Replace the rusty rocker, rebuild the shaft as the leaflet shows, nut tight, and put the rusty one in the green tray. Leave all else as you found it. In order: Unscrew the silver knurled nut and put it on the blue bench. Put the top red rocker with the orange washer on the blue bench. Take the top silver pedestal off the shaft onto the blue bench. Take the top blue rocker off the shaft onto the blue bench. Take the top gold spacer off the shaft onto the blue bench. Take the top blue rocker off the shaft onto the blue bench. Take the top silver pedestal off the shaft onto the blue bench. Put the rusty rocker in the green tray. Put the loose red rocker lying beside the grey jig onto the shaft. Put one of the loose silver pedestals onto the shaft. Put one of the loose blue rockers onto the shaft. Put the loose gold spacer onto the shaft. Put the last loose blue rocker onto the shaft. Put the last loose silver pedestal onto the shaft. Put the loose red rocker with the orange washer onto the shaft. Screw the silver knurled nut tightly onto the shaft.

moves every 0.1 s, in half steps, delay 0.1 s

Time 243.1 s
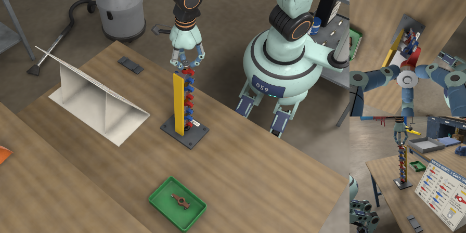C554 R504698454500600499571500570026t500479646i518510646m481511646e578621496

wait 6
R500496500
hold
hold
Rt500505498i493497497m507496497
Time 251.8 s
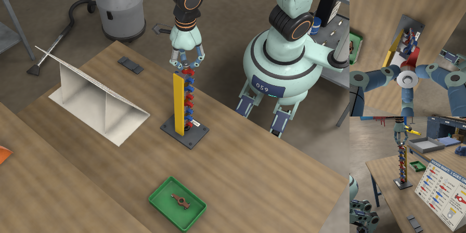C554 R504698454500600499573500568026t500479647i518510646m481510646e578621496

hold
Rt500509497i491495496m509493496
R500498500500490500500t500503499i497498499m503498499
R500498500500454500500t500499500i501500500m499501500
R500500500500418500500t500497500i503501500m498502500
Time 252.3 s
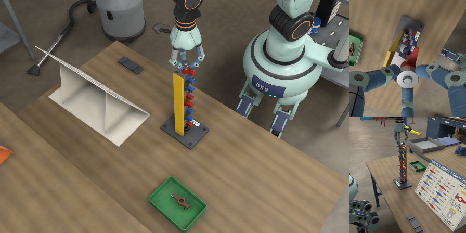C554 R504698454500600499572501569026t500479647i518511646m481510647e578621496

R502500501500400500500t500495500i505502500m496503500
R500500500500396500500t500493500i507503500m494504500
R500500500500396500500i505503500m496503500
R500500500500396500500t500497500
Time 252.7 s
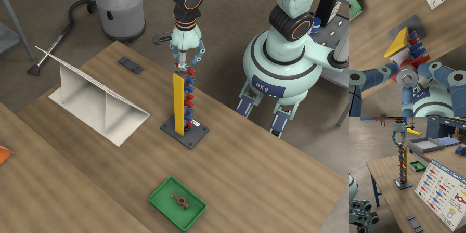C554 R504698454500600500513500599036t500473647i522513646m477513647e578621496

R500500500500396500500
R500500500500396500500
R500500500500396500500
R500500500500398500500
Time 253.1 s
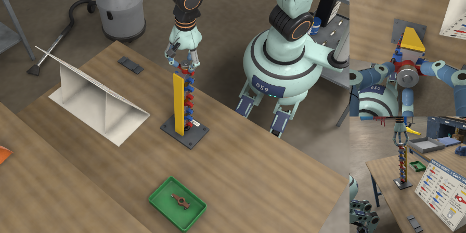C554 R504698454500600500439500579042t500471647i525515646m475515647e578621496

R500500500500396500500
R500500500500396500500
R500500500500396500500
R500500500500396500500
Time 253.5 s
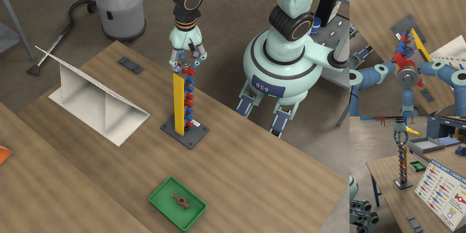C554 R504698454500600500401500514042t500471647i525515646m475515647e578621496

R500500500500398500500
R500500500500396500500
R500500500500396500500
R500500500500396500500
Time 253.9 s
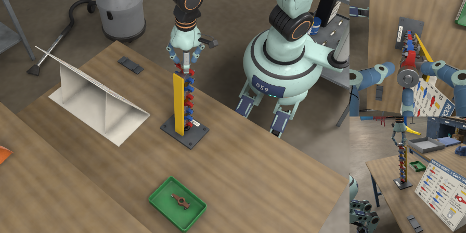C554 R504698454500600500420500440042t500471647i525515646m475515647e578621496

R500500500500396500500
R500500500500396500500
R500500500500396500500
R500500500500398500500
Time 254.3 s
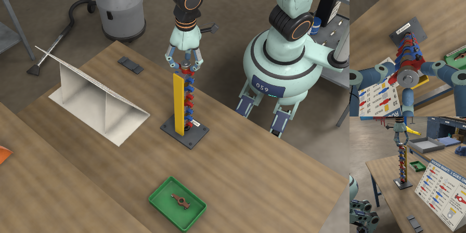C554 R504698454500600500486500401042t500471647i525515646m475515647e578621496

R500500500500396500500
R500500500500402500500
R500500500500442500500
R500500500500480500500
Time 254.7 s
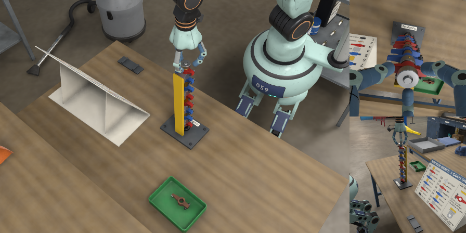C554 R504698454500600500558500418042t500471647i525515646m475515647e578621496

hold
hold
Rt500506500i496498500m504497500
R500500500499502502500
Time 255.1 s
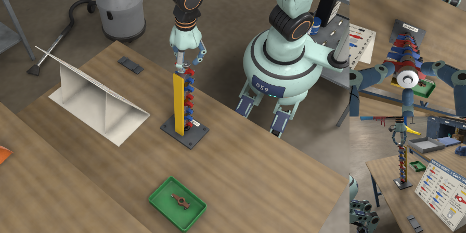C554 R504698454500600500565500424042t500471647i525515646m475515647e578621496

Rt500506500i496498500m504497500
R500500500500502500500t500506500i496498500m505497500
R500500500500504500500t500506500i496498500m505498500
R500500500500510500500t500501500m505498500
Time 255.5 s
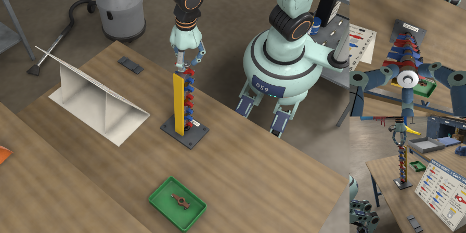C554 R504698454500600500564500423030t500478647i521512646m479512647e579621496

R501500498500544500500t500503499i500499500m502499499
R501502498501582498500t500507497i495497498m506495497
R500502500501600498500t500512495i490494495m511492494
R500500500500602500500t500514494i486493493m513491493
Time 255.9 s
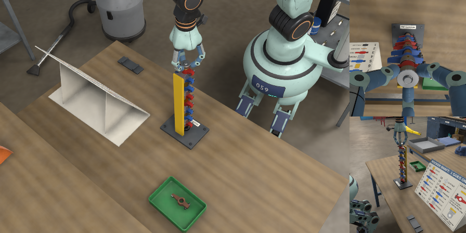C554 R504698454500600500527500404027t500479647i519511646m482511647e578621496

R502500501500604500500
R502500501500604500500
R500500500500602500500m512491494
R501498498500604500500
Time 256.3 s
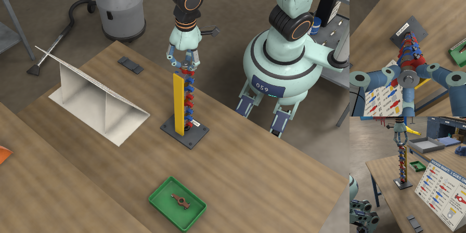C554 R504698455500600500452500412025t500480647i519511646m482511646e578621496

R500498500500602500500
R500500500500602500500
R500500500500602500500
R498500499500602500500
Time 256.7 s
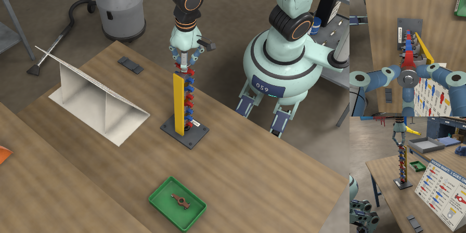C554 R504698454500600501404500471025t500480647i519511646m482511646e578621496

R498500499500604500500
R500498500500604500500m511490494
R498500499500602500500
R498500499499596502500i485497494m508486494
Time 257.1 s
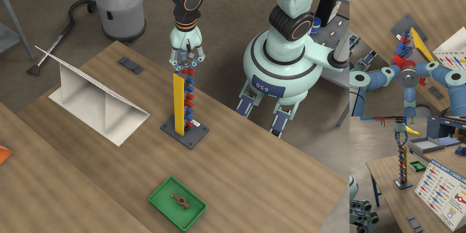C554 R504698455501600501411500545026t500480647i521508646m485514646e578621495

R498500499499562502500i484500495m507484494
Ri484504495m506480493
hold
R499500502
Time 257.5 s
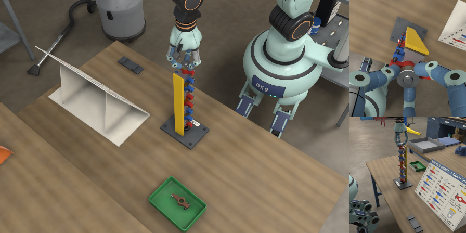C554 R504698454500600500433500574025t500480647i520508646m483512646e578621495

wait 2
R493498506t500506497i492499497m505493497
R488498513t500500499i500499500m500501500
R489500511500502500500t500499500i503500500m498503500
Rt500499499i505502500m496505500
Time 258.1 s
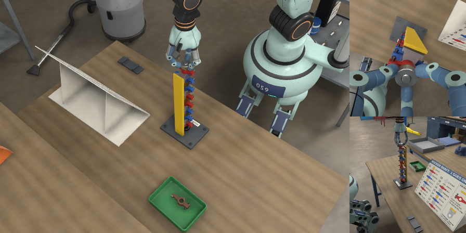C554 R503698455500600500433500574027t500475648i518509646m482509646e578621496

Rt500494498i510506500m491506500
R497500503t500490498i510508501m489506501
Rt500501499i498501501m501499501
R500500500t500512497i488495497m511493496
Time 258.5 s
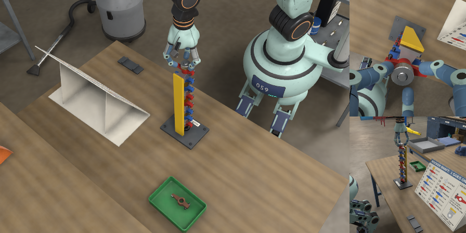C554 R502698456500600500433500574045t500467647i527514646m475515646e577621496

Rt500527491i472485487m528483486
Rt500501500i498499500m501499500
Rt500513495i490494495m510494495
Rt500526487i477486484m524485483
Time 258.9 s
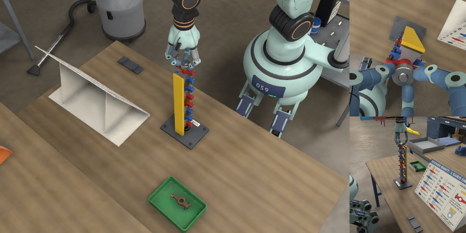C554 R503698456500600500433500574025t500472646i515509643m485509643e578621496

R499500502500502500500t500535480i468481472m534480471
R499500502500514500500i471482475m531481473
R499498502500530500500m529481474
R501498503500538500500t500532482i474481478m524479477
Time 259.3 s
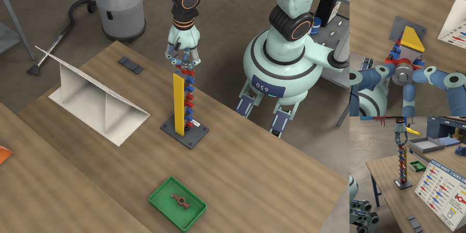C554 R503698456500600500436500577021t500472646i512509642m490510642e578621496

R499498502500540500500i474481478m521478478
R499498502502542501500t500531483i474482479m520478480
R499498502502542501500i475482479m518478480
R501498503499542502500t500530484i475483480m518478481
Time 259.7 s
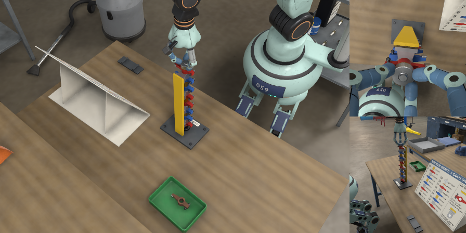C554 R503698456501600500460500592022t500472646i513508642m492511642e578621496

R501498503499542502500m516477482
R504498502500540500500t500532483m517475481
R506498502500540500500
R506498502500542500500t500530484i474489481m514473482
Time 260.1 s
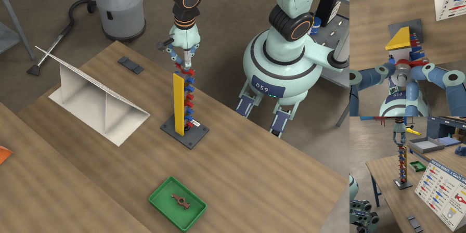C554 R503698456500600499488501599022t500472646i515505642m494512641e579620496

R506498500502540501500i473491482m512472483
R506498502502526501500t500530485i473493483m509472484
Rt501529485i476495485m509471483
R509498499501502498500t501528486i478496487m508471484
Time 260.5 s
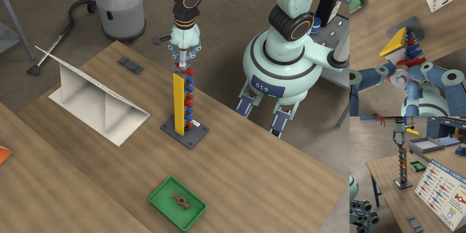C554 R503698457500600500514500599020t500472646i514502641m495512641e579620496

Ri483495490m507470484
R509500499m506470484
Rt501523490i487496493m509477487
R509500495t500509497i495498498m503490496
R507500492t500499500i501500500m499500500
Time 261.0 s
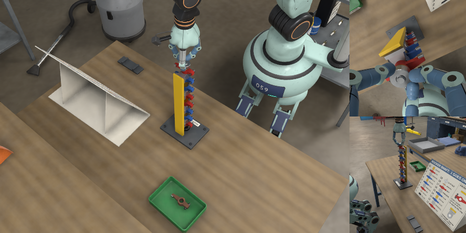C554 R503698457500600500515500599019t500472646i511504640m495512642e579620496

R507500488t500497500i502501500m497501500
R504502484t500495500i503502500m495502501
Rt500484500i518511503m475510503
Rt500487501i524514504m467510504
